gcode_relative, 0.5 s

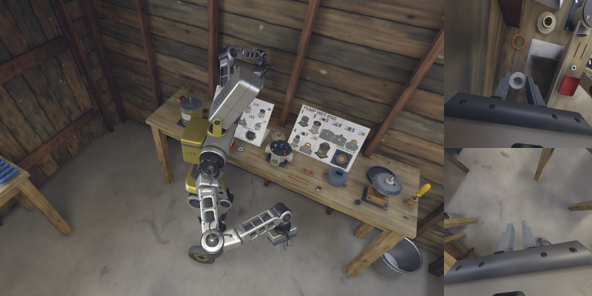R 425 -385 224, 22 -28 -94, -79 -62 0, 17. L 171 659 305, 17 -4 -99, -27 -96 0, 32. Base. Camera 254 -877 1352, -14 65 -75, 97 24 2

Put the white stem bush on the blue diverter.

T2 G91 G1 X64.0 Y-82.8 Z36.4 A-0.3 B0.0 C2.8 S22.3
